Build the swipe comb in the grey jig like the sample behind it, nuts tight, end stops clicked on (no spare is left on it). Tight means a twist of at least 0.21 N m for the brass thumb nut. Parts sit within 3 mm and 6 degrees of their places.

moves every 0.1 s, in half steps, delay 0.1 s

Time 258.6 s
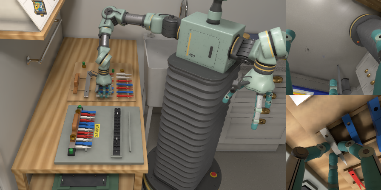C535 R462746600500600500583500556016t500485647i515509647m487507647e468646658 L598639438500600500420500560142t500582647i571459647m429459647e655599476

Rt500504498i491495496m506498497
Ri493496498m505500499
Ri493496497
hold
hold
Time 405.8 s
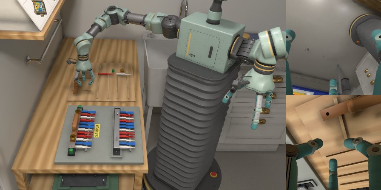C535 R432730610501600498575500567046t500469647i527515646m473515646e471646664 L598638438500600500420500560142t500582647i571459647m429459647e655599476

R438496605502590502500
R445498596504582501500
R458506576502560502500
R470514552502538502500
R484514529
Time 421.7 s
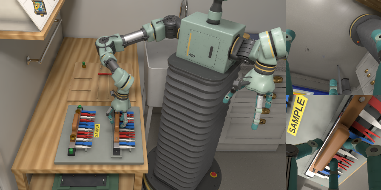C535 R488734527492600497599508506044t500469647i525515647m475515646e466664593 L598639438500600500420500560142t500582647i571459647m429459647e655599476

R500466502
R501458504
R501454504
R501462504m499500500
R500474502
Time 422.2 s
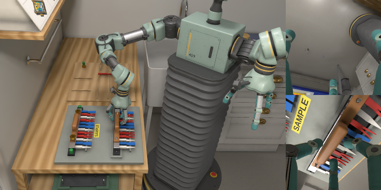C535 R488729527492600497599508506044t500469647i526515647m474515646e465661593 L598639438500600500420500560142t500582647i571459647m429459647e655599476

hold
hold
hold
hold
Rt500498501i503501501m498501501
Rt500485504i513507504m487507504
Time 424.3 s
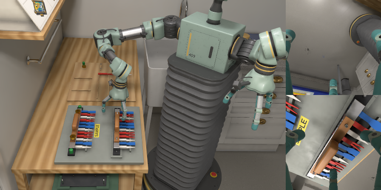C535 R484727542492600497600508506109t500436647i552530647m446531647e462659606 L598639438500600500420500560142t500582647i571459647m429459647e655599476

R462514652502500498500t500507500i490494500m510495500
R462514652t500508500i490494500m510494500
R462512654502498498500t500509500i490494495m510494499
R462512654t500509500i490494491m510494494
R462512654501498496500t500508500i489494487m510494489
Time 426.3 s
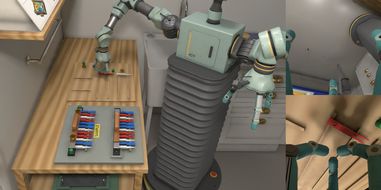C535 R454739657499600499600501507016t500482632i513507632m487507632e492630689 L598639438500600500420500560142t500582647i571459647m429459647e655599476

R465512646t500504499i495498497m505498497e517514516
R469516623t500501502i503502502m497502502
R478524591i503502502
R487524557
R495516529
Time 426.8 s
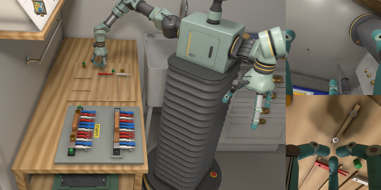C535 R448743681500600500600500508014t500484633i512507632m488507632e496632692 L598638438500600500420500560142t500582647i571459647m429459647e655599476

hold
hold
R502498502
hold
hold
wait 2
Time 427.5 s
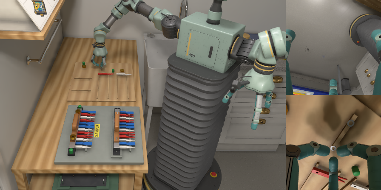C535 R447745684500600500600500508015t500484633i513508632m487508633e495634691 L598638438500600500420500560142t500582647i571459647m429459647e655599476

R504496499
hold
R504496499
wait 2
R502504500
R502512500
R502518498
R502518498
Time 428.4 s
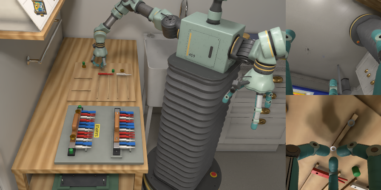C535 R448746683500600500600500508015t500484633i513508632m487508633e494634691 L598638438500600500420500560142t500582647i571459647m429459647e655599476

R504516497
R504512499
R504508501
R502504502
hold
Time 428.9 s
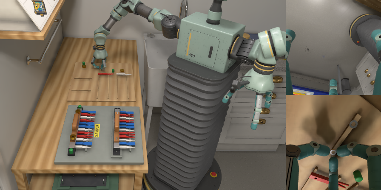C535 R448749683500600500600500508015t500484633i513508632m487508633e493636690 L598638438500600500420500560142t500582647i571459647m429459647e655599476

hold
hold
R502500500
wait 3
R502500502t500506499i496498500m504497500
hold
Rt500505499i496498500m504498500
Rt500504500i496498500m504498500
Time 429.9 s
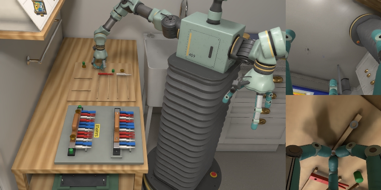C535 R448750683500600500600500508008t500489632i510506632m490506632e492637690 L598639438500600500420500560142t500582647i571459647m429459647e655599476

Rt500500499i499499499m501499499
Rt500502498i496497497m504498497
hold
Rt500503498
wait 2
R502482489
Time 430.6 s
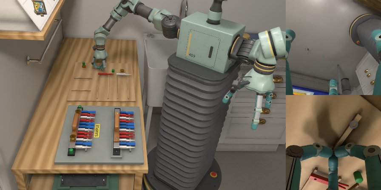C535 R448750683500600500600500508006t500489632i510506632m490505632e492637690 L598639438500600500420500560142t500582647i571459647m429459647e655599476

R506466475500502500500
R515460443500506500500
R522462409500508500500
R529468380500510500500
R532474363500512500500e483490484
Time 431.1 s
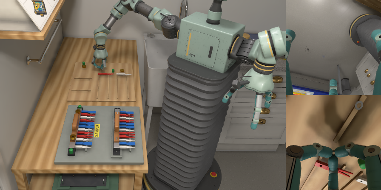C535 R449745674500600500600500505006t500489632i510506632m490505632e493633690 L598638438500600500420500560142t500582647i571459647m429459647e655599476

R533476355500512500500e476500480
R535478352500514500500e472512476
R535478352500514500500e467520473
R535480352498514500500
R532478351498512500500
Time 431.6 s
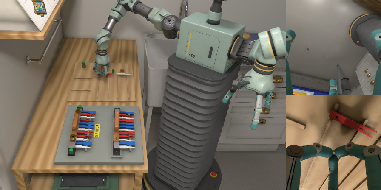C535 R455741647500600500600500497006t500489632i510506632m490505632e489633686 L598639438500600500420500560142t500582647i571459647m429459647e655599476

R534478351498512500500
R534480351500512500500
R535480352500514500500
R535480352500514500500
R535478352500514500500
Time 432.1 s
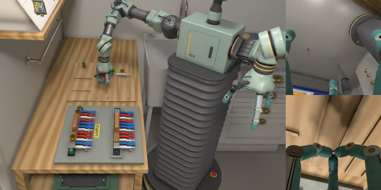C535 R461738619500600500599500489006t500489632i510506632m490505632e480640677 L598638438500600500420500560142t500582647i571459647m429459647e655599476

R535478352500512500500
R535478352500512500500
R534478351498512500500e446552379
R534480351498514500500e449542371
R534480351498514500500e455540361
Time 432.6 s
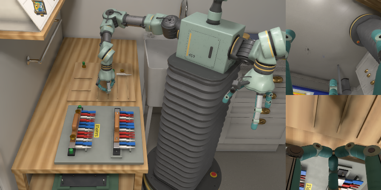C535 R467734590500600500598500481006t500489632i510506632m490505632e469650659 L598638438500600500420500560142t500582647i571459647m429459647e655599476

R535480352500514500500
R535478352500512502500
R535478352500512502500
R535482352500512500500
R535484352500512500500
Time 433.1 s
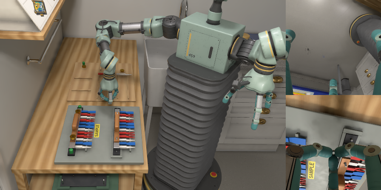C535 R473731562500600500596500472006t500489632i510506632m490505632e461657633 L598639438500600500420500560142t500582647i571459647m429459647e655599476

R535488352498514500500
R534488351498514500500
R534492351498514500500
R535494352500512500500
R535496352500512500500
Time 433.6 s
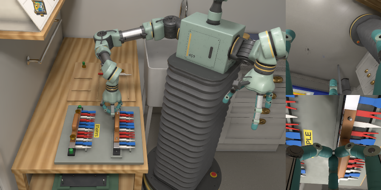C535 R479729533500600500593500464006t500489632i510506632m490505632e462661605 L598639438500600500420500560142t500582647i571459647m429459647e655599476

R535500354500512500500
R534510361498512500500
R530520374498512502500
R523530403498510502500i495498496
R516536437
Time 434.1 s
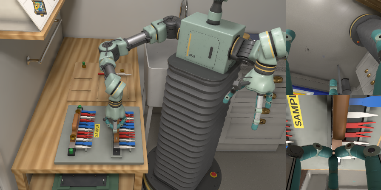C535 R485731506500600500590500456006t500489632i510506632m490505632e472663578 L598639438500600500420500560142t500582647i571459647m429459647e655599476

R509528468
R504516487498502500500
hold
hold
hold
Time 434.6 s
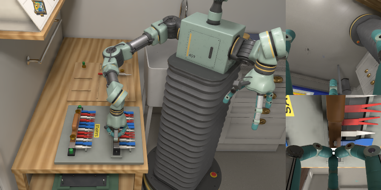C535 R486735500500600500589500454006t500489632i510506632m490505632e478666570 L598639438500600500420500560142t500582647i571459647m429459647e655599476

hold
hold
R499498504
hold
R497498507
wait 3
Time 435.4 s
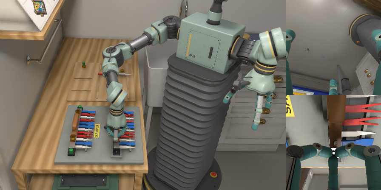C535 R486736500500600500589500454006t500489632i510506632m490505632e477666570 L598639438500600500420500560142t500582647i571459647m429459647e655599476

hold
R504500513
R507504521
R508506523
R505506515
R502504510
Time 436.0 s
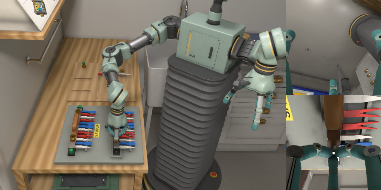C535 R487736502500600500589500454006t500489632i510506632m490505632e477667572 L598639438500600500420500560142t500582647i571459647m429459647e655599476

R501506504
R501506504
R500506502
R500506502
hold
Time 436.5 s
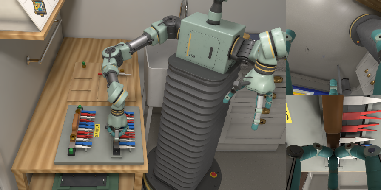C535 R487738503500600500589500454006t500489632i510506632m490505632e476668572 L598639438500600500420500560142t500582647i571459647m429459647e655599476

R501502504
hold
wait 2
R500502502
R500504502
R500508502
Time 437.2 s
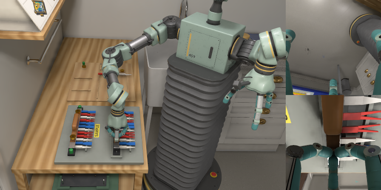C535 R487739503500600500589500454006t500489632i510506632m490505632e477668572 L598639438500600500420500560142t500582647i571459647m429459647e655599476

R500506502t500502499i497498498
Rt500501499i499499499m501499499
Rt500499500i501500500m499500500
Rt500498500i502501500m498501500
R501498504t500496500i503502500m497502500
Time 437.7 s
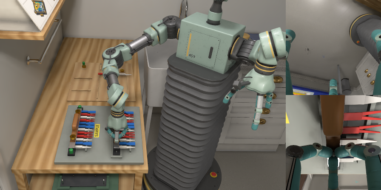C535 R487740503500600500589500454006t500489632i510506632m490505632e477669572 L598639438500600500420500560142t500582647i571459647m429459647e655599476

Rt500495500i503502500m496502500
Rm497502500
hold
Ri501501500
R500492502
R500486502
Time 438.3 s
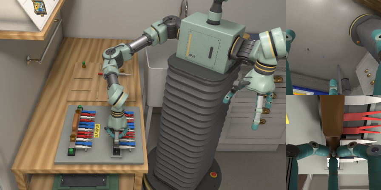C535 R487740503500600500589500454016t500484632i513508632m486508632e477669572 L598639438500600500420500560142t500582647i571459647m429459647e655599476

R500474502
R501466504
R501462504
R501464504
R501472504
